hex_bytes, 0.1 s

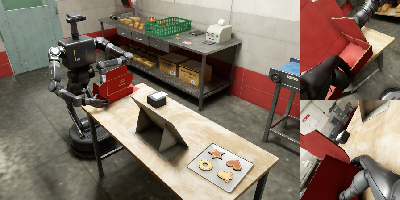R -418 985 1754, 36 17 92, 86 32 -39, 96, tips 14 -9 123, 21 97 126, 4 106 125, -12 107 121, -28 103 103. L -439 1006 1919, -12 99 8, -49 -13 86, 0, tips 15 -37 124, 20 -52 126, 5 -48 123, -12 -47 121, -28 -49 109. Base. Camera 1879, -2 50 86, 100 4 0

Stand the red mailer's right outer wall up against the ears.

83680C7EF8348488DC06180E8027F6800800800800800800800800800800800800800800800800800800FFF800800800800800800800800800800800800800800800800800800
